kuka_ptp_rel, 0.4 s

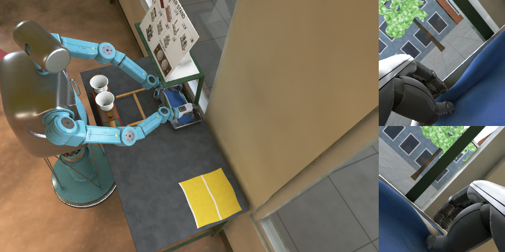R joints 53 6 -57 40 -42 -28 94, 721 -121 45, 59 0 -81, 81 0 59, 22, tips 15 29 124, 21 66 125, 4 66 125. L joints 73 1 -113 40 7 -37 107, 697 67 31, 42 0 -91, -91 0 -42, 5, tips 15 -40 123, 21 -61 124, 4 -61 124. Torso joints 357. Base. Camera 197 -916 1500, 28 42 -86, 92 -39 10

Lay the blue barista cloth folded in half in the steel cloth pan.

R: PTP_REL {A1 -0.20, A2 0.96, A3 -0.68, A4 2.23, A5 2.10, A6 -1.13, A7 -1.52}
L: PTP_REL {A1 -0.43, A2 -1.46, A3 0.20, A4 -3.65, A5 0.75, A6 2.08, A7 -0.97}
L: GRIP(25.5)
L: SET_thumb({thumb_x 0.1, thumb_y 6.6, thumb_z -0.1})
L: SET_index({index_x -0.2, index_y -1.4, index_z 0.3})
L: SET_middle({middle_x 0.0, middle_y -1.2, middle_z 0.2})
